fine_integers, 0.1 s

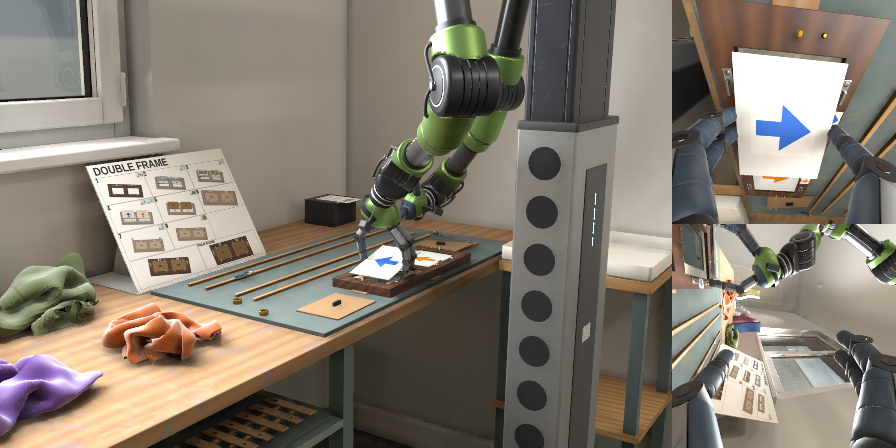R 360 -126 159, -4 95 31, -25 -31 92, 112, tips 0 -65 145, 12 64 147, -12 64 147. L 245 92 58, 1 -23 -97, 100 1 0, 95, tips 0 56 146, 12 -56 147, -12 -56 147. Base. Camera -673 1575 508, 57 -80 -21, -82 -58 0
35953,-12634,15895,-2697,17251,23867,11185,0,-6487,14548,1151,6440,14673,-1152,6376,14673,24467,9227,5850,20930,21025,-2363,9540,0,5649,14552,1151,-5606,14658,-1151,-5597,14662,0,0,0

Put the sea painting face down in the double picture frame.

35962,-12623,15892,-2694,17253,23868,11263,0,-6505,14544,1151,6541,14663,-1151,6375,14668,24316,9289,5516,20892,21026,-2377,8018,0,4840,14650,1151,-4992,14697,-1152,-4928,14794,-20,17,1
